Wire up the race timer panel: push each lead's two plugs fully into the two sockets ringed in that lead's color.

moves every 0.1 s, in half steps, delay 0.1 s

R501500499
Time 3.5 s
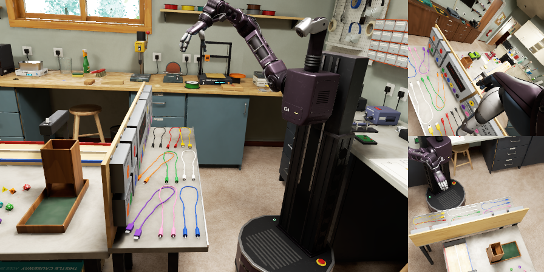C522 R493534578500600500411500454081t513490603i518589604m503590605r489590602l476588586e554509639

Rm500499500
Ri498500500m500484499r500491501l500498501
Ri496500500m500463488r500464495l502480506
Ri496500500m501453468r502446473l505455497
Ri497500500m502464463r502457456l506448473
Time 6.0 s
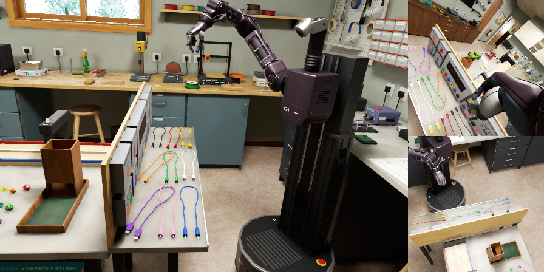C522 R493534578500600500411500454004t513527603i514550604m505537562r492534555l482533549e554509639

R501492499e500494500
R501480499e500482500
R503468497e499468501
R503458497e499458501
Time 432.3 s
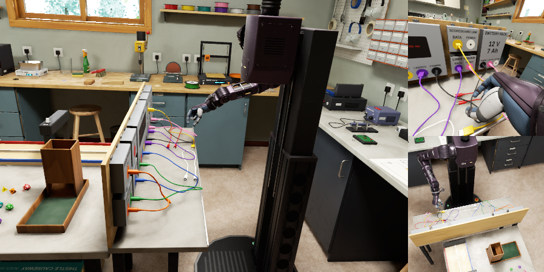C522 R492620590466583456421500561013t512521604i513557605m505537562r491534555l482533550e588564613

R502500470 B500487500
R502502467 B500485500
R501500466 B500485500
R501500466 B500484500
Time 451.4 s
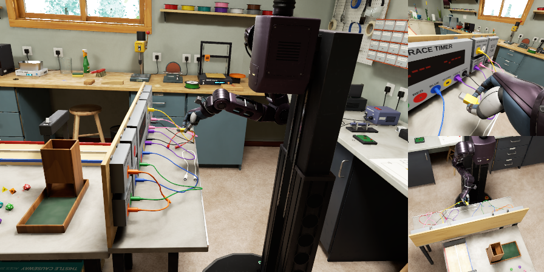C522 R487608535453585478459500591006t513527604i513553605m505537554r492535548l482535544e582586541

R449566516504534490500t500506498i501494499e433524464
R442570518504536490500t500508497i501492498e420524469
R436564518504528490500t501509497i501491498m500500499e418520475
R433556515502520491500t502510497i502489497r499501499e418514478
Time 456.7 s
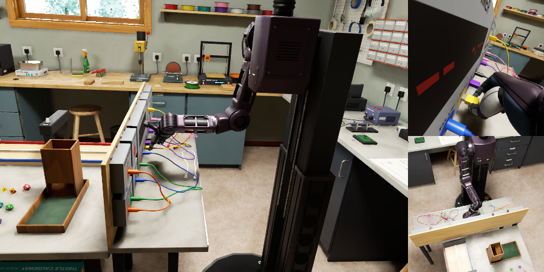C522 R451631540456590503496494600004t512529604i513553605m505538553r491536547l481535543e538591529

R487500494
R488500495
hold
hold
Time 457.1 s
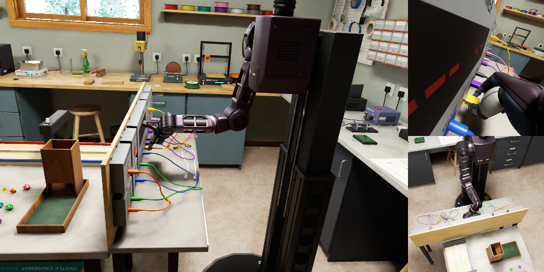C522 R451632540456590504496494600004t511530603i513553605m505538553r491536547l481535543e537591529

R493500496t504510497i502489497
R496500496t501500500i500499500
R497500497t500498500i500502500
R500500497t500496500i500504500
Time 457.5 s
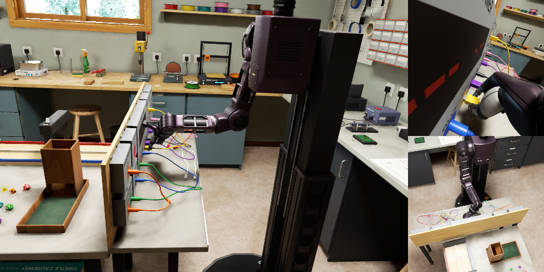C522 R450632540456590503496494600005t511529604i512555606m505538553r491536547l481535543e537591529

Rt500493500i500504499m500500502r500500501l500500501
R504500498t501493501m500499505l501498502
R508500499501498501500m500498506r500497504l501498504
R514500502502498504500i500499500m500499506r500499503l501499503
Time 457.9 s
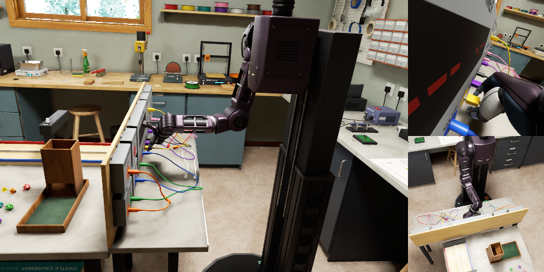C522 R450632540456590503496494600014t511522604i512559605m505537556r491536548l482534544e538591529

R519502503500496506500t501499500i500499500m500500505r500499505
R523502504499494507500m500500503l500501503
R521502503499494507500m500500502r500499504
R517502502500496506500r500500502l500500502
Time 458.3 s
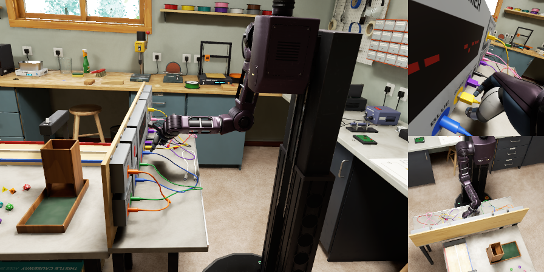C522 R454632541452588502493494600015t512521604i512559605m505536561r491534554l482533548e542592531

R508502499r500500501
hold
Rl500500501
hold
hold
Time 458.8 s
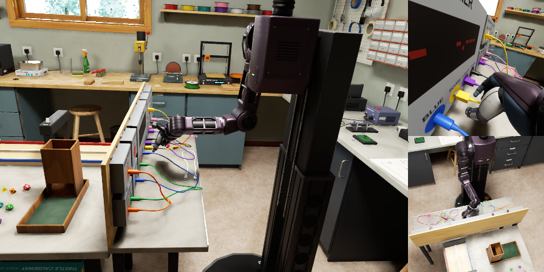C522 R456632541451587501492494599015t512520604i512559605m505536562r491534555l482533550e546592532

R499498501t500504500i500496500l501499500
R499498504
Rt500504500
Rt500503500i500496500
Rt500503500i500496500
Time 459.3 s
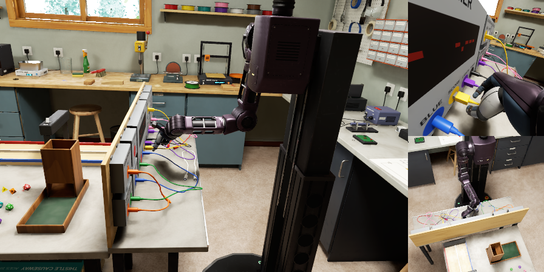C522 R456632542451587501492494599009t513524604i513555605m505536562r491534555l482532550e546592532

Rt500503500i500496500
Rt500503500i501496500
Rt500503500i501496500
Rt500503500i501496500
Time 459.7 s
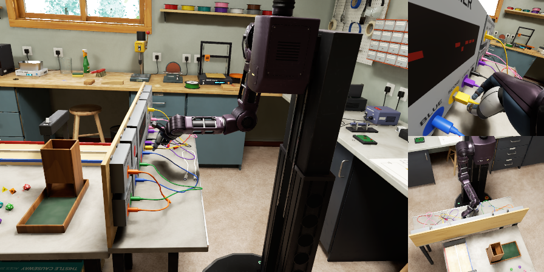C522 R456632542451587501492494599003t513528604i513550605m505536562r491534555l482532550e546592532

Rt500504500i500496500
R500498497i500496500
R498498496t500504500i500495500
R493498493t501504498i501495498
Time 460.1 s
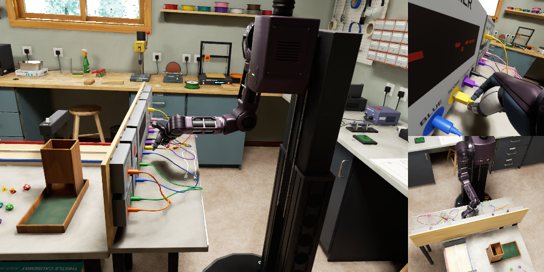C522 R456632542451587501492494599000t513531605i513547606m505536562r491534555l482532550e546592532

R487500491t501512496i502488495m500500498r500500498l500501498
R480500490499500501500t502517494i503482493m500500497l501500498
R477500490r500500498l501500498
R472500489m500500497r500500498l501500498
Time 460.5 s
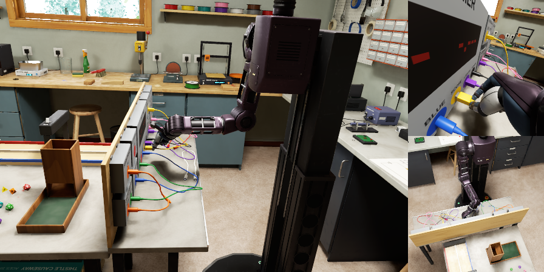C522 R455632541451587502493494600000t510534604i514548606m505537560r492534553l482533548e544592531

R469498486m500500497r500500498
R469500486r500500498l500500498
Ri503480492m500500497r500500498l500500498
hold
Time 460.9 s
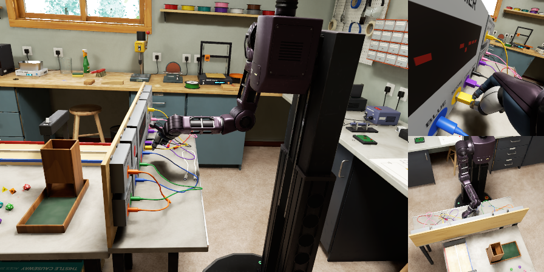C522 R454632541451587502493494600000t510535604i514549607m505537557r492534551l483533546e542592531

R474500490m500500498r500500498l500500498
R480498493
R487498494t505513495i504479492m500501498r500501498l500501499
R491500495
R491500495
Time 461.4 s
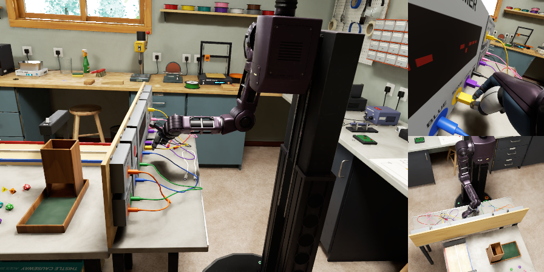C522 R454632541451587502493494600000t509535603i513549607m505537554r492534549l482533544e543592531

R491500495
hold
Rr500501499l500501499
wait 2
R487498491501500499500
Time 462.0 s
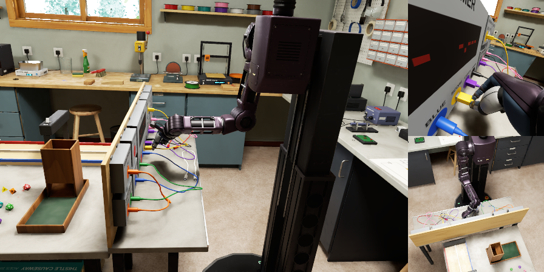C522 R454632541451587501493494600000t510535604i513548607m505538553r492535548l482535543e544592531

R482496487501504496500
R476496484
R472498483499500499500
R471500485
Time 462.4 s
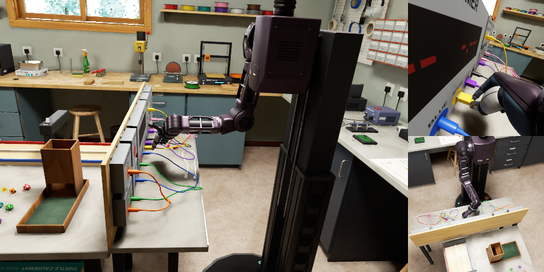C522 R454631540453588503495494600000t510535604i513548607m505538553r492535547l482535543e542591529

R469500486500498500500
hold
R471500488
hold
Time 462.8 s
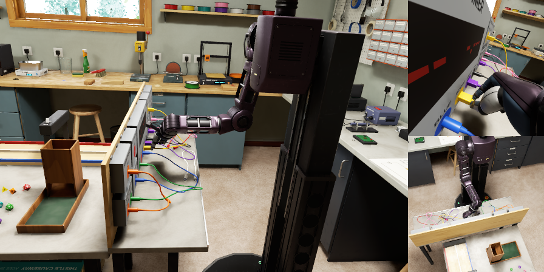C522 R453631540455589504496493600000t510535604i513549607m505538553r492535547l482535543e539591528

R472500489
R480500493
R488500495e508502512
R493500496
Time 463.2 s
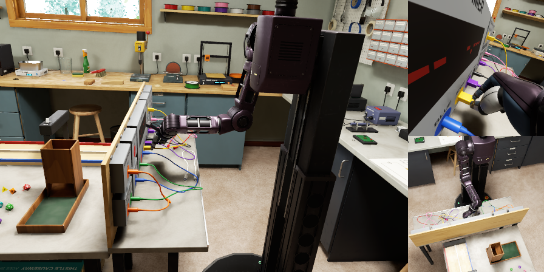C522 R453631540454589504496493600000t510535604i513549607m505538553r492535547l482535543e539591528

R497500497
hold
hold
hold
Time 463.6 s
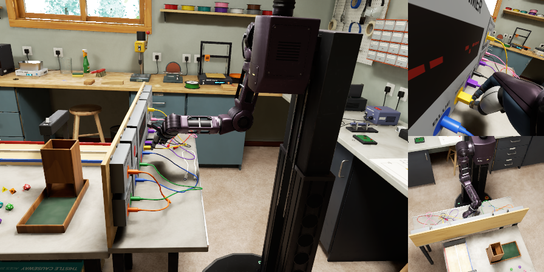C522 R453631540454589503495493600000t511535604i513548607m505538553r492535547l482535543e541592530

R497500497499500501500t503512496i503482493
R500500497t502502498i501492496m500498503r500500501l501499503
R503498497t502492500i500504498m500500505r500499505l501498506
R504494496499498501500t501489500i499508499m500499506
R508482497495496503500t501489501i499509500l500499503
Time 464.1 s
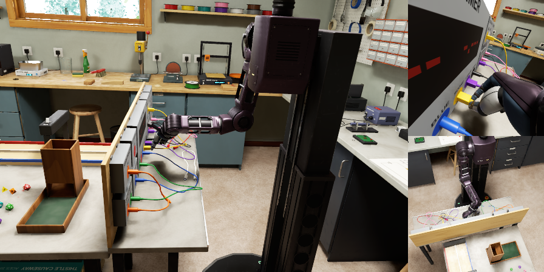C522 R454631540453588503495494600000t512532604i513549606m506536556r492535549l482534545e542592530

R514474499491492508500t500494501i499507500m500500502r500500502l500500502
R528460493487484512500i500502500m500500502
R544450483487478512500r500500502
R563442471491470510500m500500502l500500501e583498536
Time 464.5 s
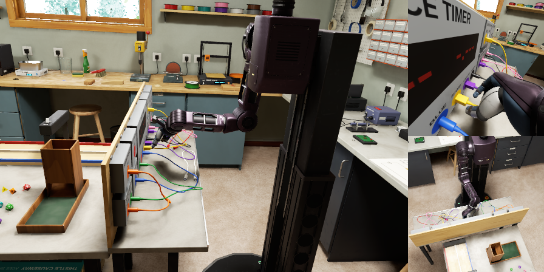C522 R456626539449586495489500599012t513522605i512557605m506536560r492534553l482533549e548592532

R574442462496466507500m500500502e586492542
R581442454500462506500r500500501e588486543
R581442454502464504500e582482538
R571448459502468504500r500499501e570480536
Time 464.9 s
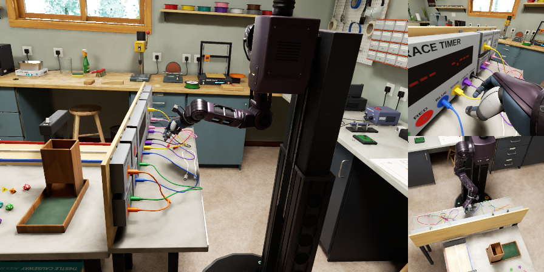C522 R470615532447583480467502595012t513522605i513556605m506536562r492534555l482533550e565591540

R560456465502472504500
R542470473500480503500
R526480483500486503500
R511490491
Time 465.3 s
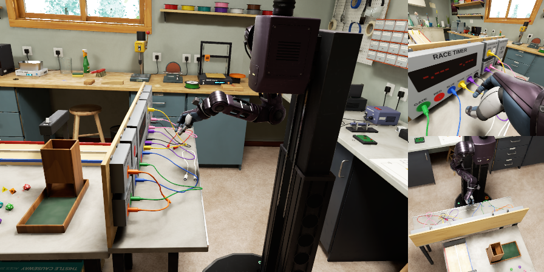C522 R483606525450581471450500587012t513522605i513556605m506536562r492533556l482533550e577587545

hold
hold
hold
hold
hold
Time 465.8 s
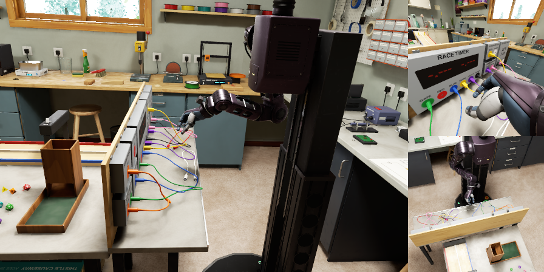C522 R484604524450581469447500585012t513522605i513556605m506536562r492533556l482533550e578586546

R497502497
hold
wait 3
R499500499 B500498500
B500492500
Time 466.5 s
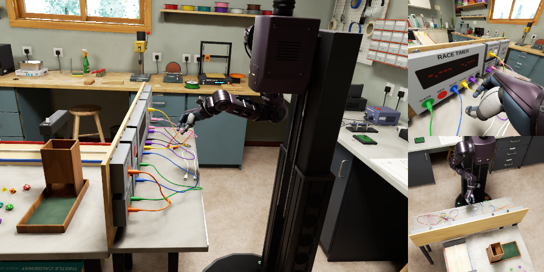C522 R484605524450581469448500585012t513522605i513556605m506536562r492533556l482533550e578586546

B500483500
B500474500
B501467501
B501460501
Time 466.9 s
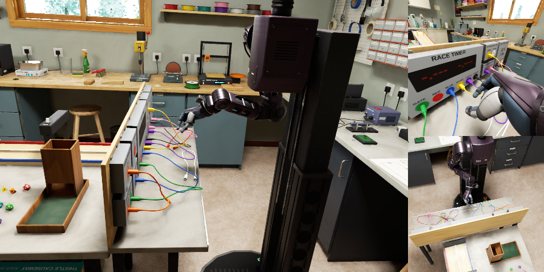C522 R484604530450581470448499585012t513522605i513556605m506536562r492533556l482533550e578587553

B501453500
B500447500
B501442501
B501440501
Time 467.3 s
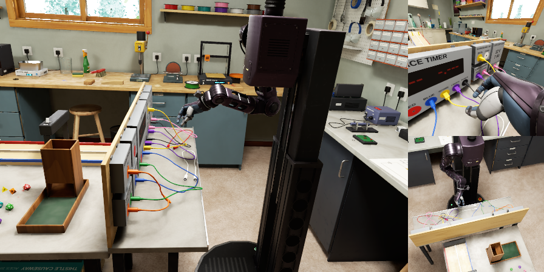C522 R482604550450581470447500585012t513522605i513556605m506536562r492533556l482533550e576587572

B501437501
B500437501
B501437501
B501440500
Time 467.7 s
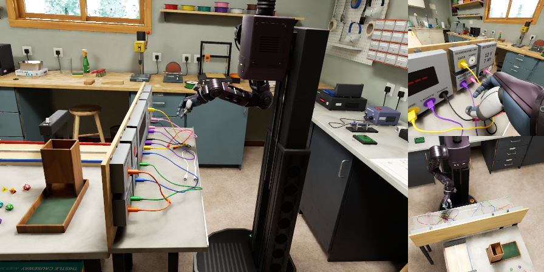C522 R479605576450581469447500585012t513522605i513556605m506536562r492533556l482533550e573586599

B501443500
B500446501
B500452501
B501458500
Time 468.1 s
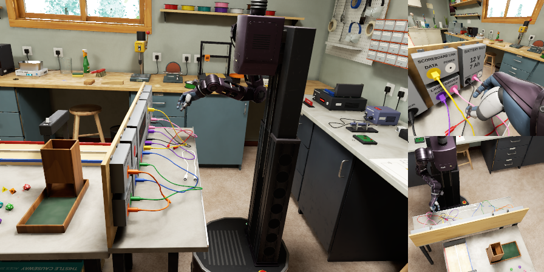C522 R477605601450581469447500585012t513522605i513556605m506536562r492533556l482533550e571587624

B501466500
B500473500
B500481500
B500490500
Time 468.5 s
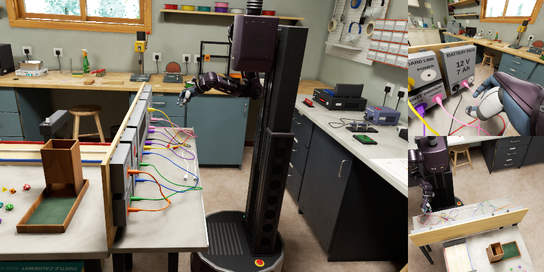C522 R476605617450581469447500585012t513522605i513556605m506536562r492533556l482533550e570587639

hold
hold
hold
hold
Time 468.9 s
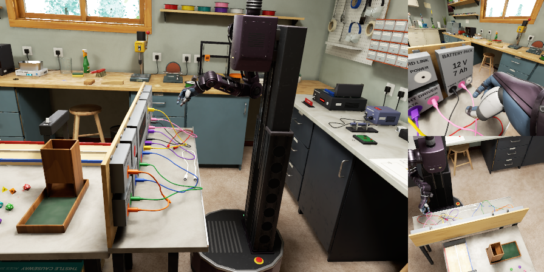C522 R476604619450581469447500585012t513522605i513556605m506536562r492533556l482533550e570587641

hold
hold
hold
hold
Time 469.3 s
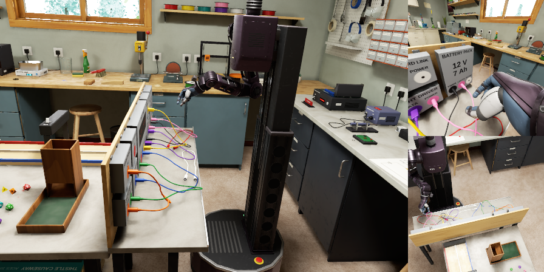C522 R476605619450581469447500585012t513522605i513556605m506536562r492533556l482533550e570586642

R498506493500494500500
R497514489501488501500
R496526480504478501500
R494534473506470502500
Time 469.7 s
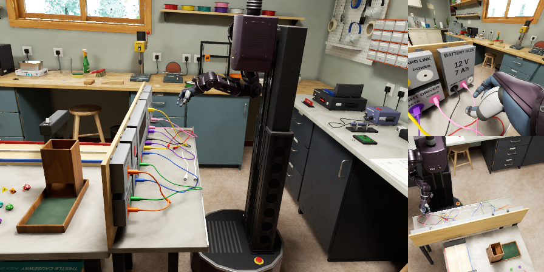C522 R476606618451581467444499583012t513522605i513556605m506536562r492533556l482533550e570586643

R492540466506464502500
R492544466506462502500
R492544466506460502500
R493546469506462502500e469492547
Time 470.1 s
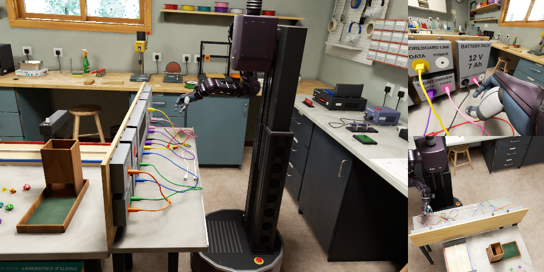C522 R475613612458582460427495568012t513522605i513556605m506536562r492533556l482533550e568585650

R494554471506464502500
R493564475504468501500
R493568483501478501500
R495568490500488500500
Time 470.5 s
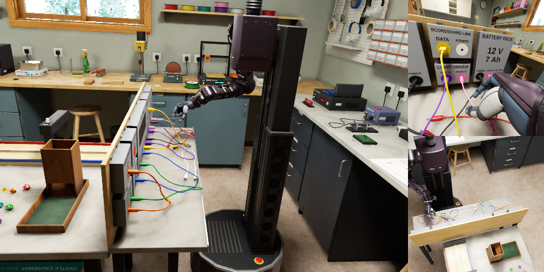C522 R474624607467583454412491547012t513522605i513556605m506536562r492533556l482533550e562584657

R497566495500492500500
R498562496500494500500
R497550497500496500500
R497534497500498500500e491506495
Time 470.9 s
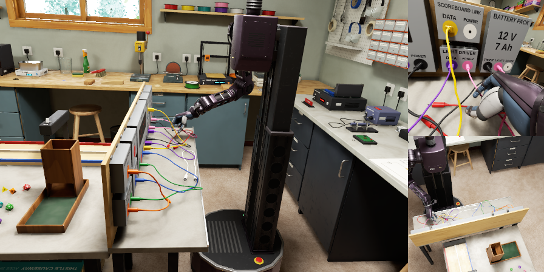C522 R473638605470583452409491541012t513522605i513556605m506536562r492533556l482533550e560586655

R499520499e490502502
Re496500502
R499502499
hold
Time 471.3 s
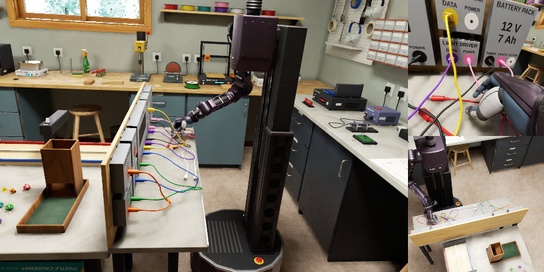C522 R473642605471582452409491540012t513522605i513556605m506536562r492533556l482533550e559586654

hold
hold
R497510497500496500500
R494518495501492499500
R488522487501486499500
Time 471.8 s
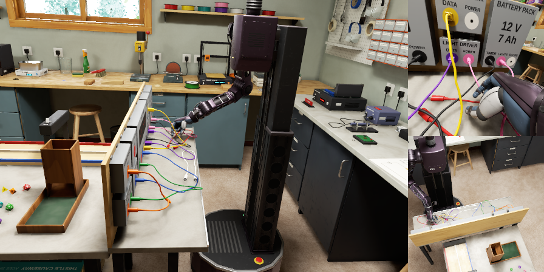C522 R472643605471582451408491539011t513522605i513556605m506536562r492533556l482533550e558586654

R480520480500480500500
R476514473500474500500
R474506469500472500500
R480502466500474500500
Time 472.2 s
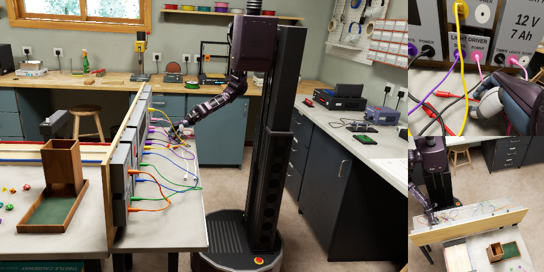C522 R469647602478583448404491527011t513522605i513556605m506536562r492533556l482533550e550587656

R485502465500478500500
R492502464501482499500
R494502465501486499500
R494502471500488500500
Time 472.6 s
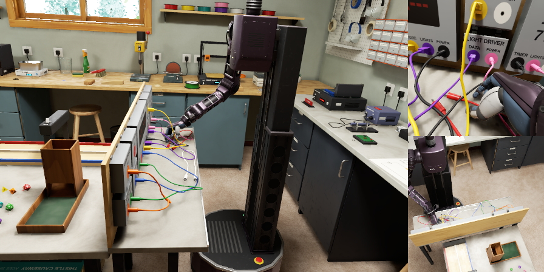C522 R466648595486583446401491512011t513522605i513556605m506536562r492533556l482533550e540586658

R496502478500490500500
R499500486
Ri500499500
R501500496
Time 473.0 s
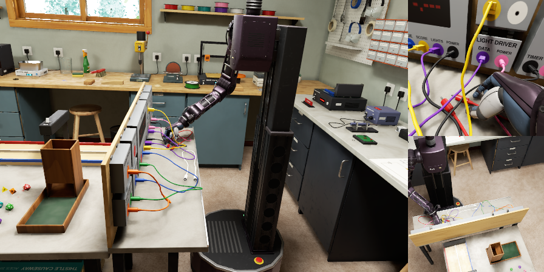C522 R466648591490583445401491505011t513522605i513556605m506536562r492533556l482533550e536586657

hold
Rm499501500
hold
hold
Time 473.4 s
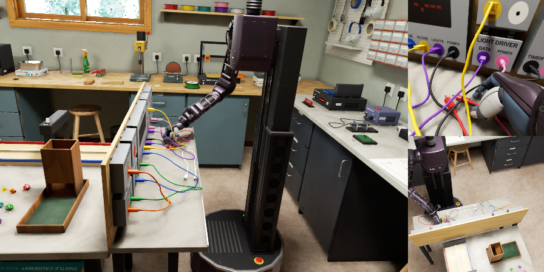C522 R466648590490583445401491505011t513522605i513556605m505536562r492533556l482533550e536586657

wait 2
R501500496
hold
Rm500500501
hold
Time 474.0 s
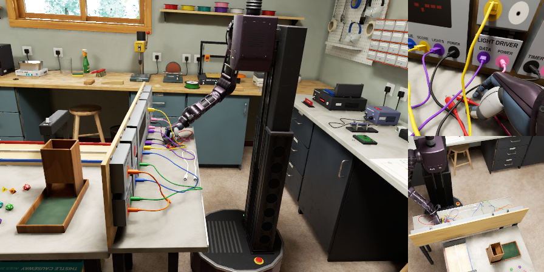C522 R466648590490583445401491505011t513522605i513556605m505537562r492533556l482533550e536586657

hold
R499502492
R499502486i499500500
R499502480m501500500
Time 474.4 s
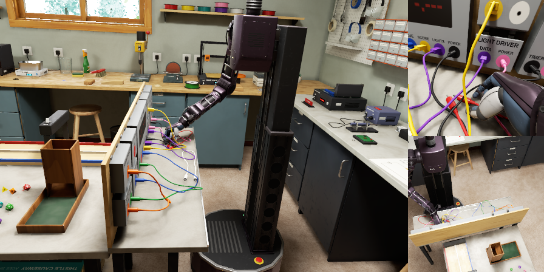C522 R466648589490583445401491505011t513522605i513556605m505537563r492533556l482533550e536586656

R500504479
R500508482
R501510487m500499499
R501510490
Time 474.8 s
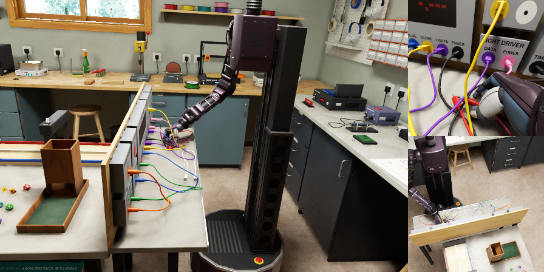C522 R466648586490583445401491505010t513524605i512556605m506537563r492533556l482533550e536587654

Ri501500500
Rt498498500i501500500
Ri501500500
Rt497497500i499500500m499500500
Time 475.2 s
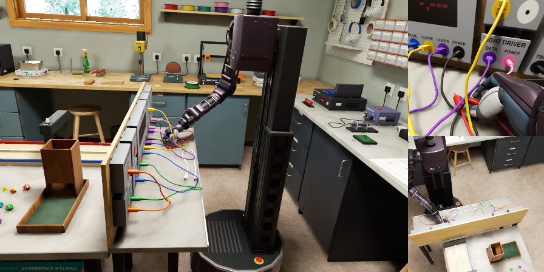C522 R466649586490583445401491505009t514525604i513556605m506536562r492533556l482533550e536588653

Rt497496500
Rt496496501
hold
Rt496496501
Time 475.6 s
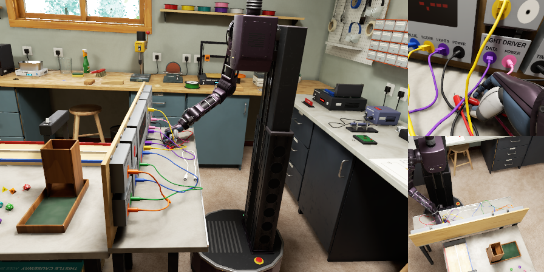C522 R466649586490583445401491505010t514524604i512556605m505536562r492533556l482533550e536588653

hold
R500508497t497499501i501496500
R497512497t499502501i501494500
R494516498t499503501i501494500
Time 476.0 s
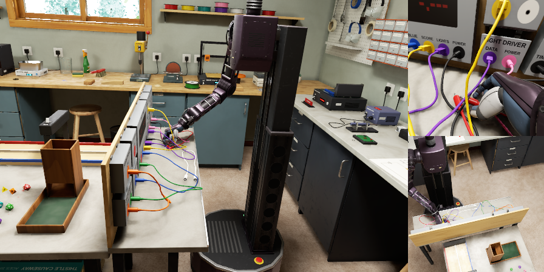C522 R466649586490583445401491505009t514524604i513555606m505536562r492533556l482533550e536588653

Rt498504500i500494500
Rt496504500i500494500
Rt495501499i500497499
Rt496508498i501491497m500500499r500500499l500500499
